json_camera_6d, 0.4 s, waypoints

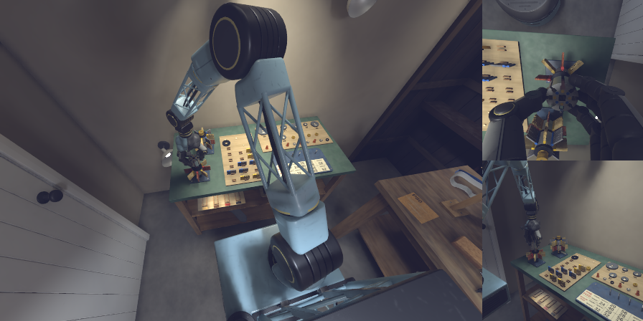R -255 -12 930, -1 63 78, -98 13 -13, 50, tips 0 -38 176, 30 19 178, 0 35 178, -30 19 178. Camera 904, 0 -62 -79
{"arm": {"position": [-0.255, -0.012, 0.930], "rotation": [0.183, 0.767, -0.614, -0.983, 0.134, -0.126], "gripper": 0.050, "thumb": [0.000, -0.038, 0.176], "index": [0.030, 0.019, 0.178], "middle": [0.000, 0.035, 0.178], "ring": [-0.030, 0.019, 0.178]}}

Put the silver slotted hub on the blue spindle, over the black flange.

{"arm": {"position": [-0.255, -0.005, 0.939], "rotation": [0.183, 0.768, -0.614, -0.983, 0.134, -0.126], "gripper": 0.035, "thumb": [0.000, -0.011, 0.168], "index": [0.030, 0.003, 0.173], "middle": [0.000, 0.019, 0.174], "ring": [-0.030, 0.005, 0.173]}}
